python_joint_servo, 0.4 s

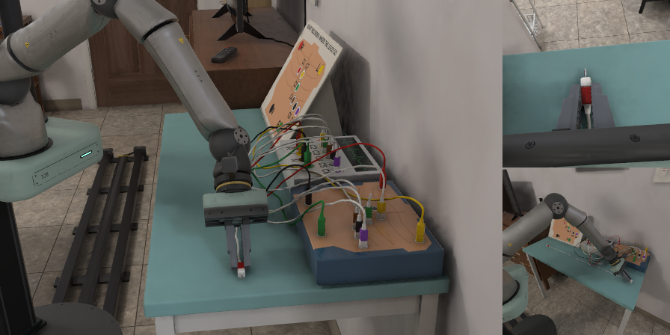R joints -4 53 -7 90 -77 35 -55, 703 -146 17, 40 -62 -68, -85 -53 -1, 11. Torso joints 444. Base. Camera 1130 -918 567, -42 82 -39, 89 45 -3
arm.servo_j([-0.066, 0.932, -0.115, 1.564, -1.346, 0.603, -0.965])
arm.gripper.move(0.011)
torso.move(0.444)
base.move(0.000, 0.000, 0.000)

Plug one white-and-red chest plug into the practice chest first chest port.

arm.servo_j([-0.051, 0.901, -0.094, 1.561, -1.306, 0.621, -1.016])
arm.gripper.move(0.000)
